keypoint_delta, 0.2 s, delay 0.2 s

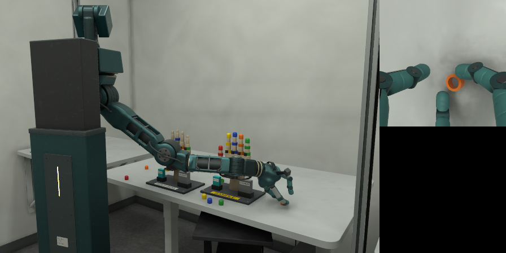R 364 428 1129, 62 77 15, -75 64 -19, 38, tips 0 -27 153, 23 14 153, -23 13 153. Base. Camera 459, 0 14 99, 100 0 0

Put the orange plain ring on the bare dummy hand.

R500508500504497501497503499t500500500i500500500m500500500 B500500500
